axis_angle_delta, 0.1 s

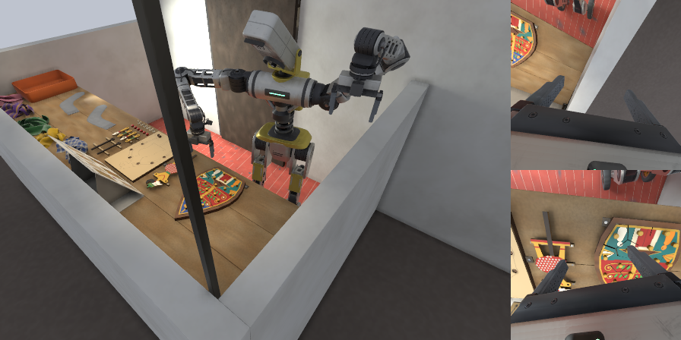R 300 -320 133, 1 0 -100, -7 100 0, 110. L 376 339 539, 0 0 -100, 0 100 0, 110. Base. Camera 1174 378 960, -68 -31 -66, -41 91 -1

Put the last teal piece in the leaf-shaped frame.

done
